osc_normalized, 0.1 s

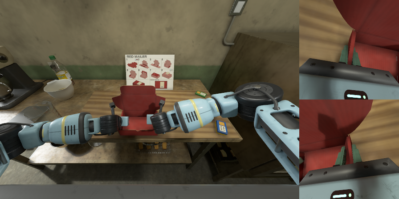R 506 -38 939, 70 2 -72, 2 -100 -1, 19. L 503 168 918, 66 -1 -75, -1 -100 0, 9. Base. Head 0 42. Camera 123 1 1428, 74 0 -67, 0 -100 0

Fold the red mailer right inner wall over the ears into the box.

[0.000, -0.018, 0.007, -0.016, 0.002, 0.005, 0.41, 0.000, 0.000, 0.000, 0.000, 0.000, 0.000, 1.00, 0.000, 0.000, 0.000, 0.000, 0.000]
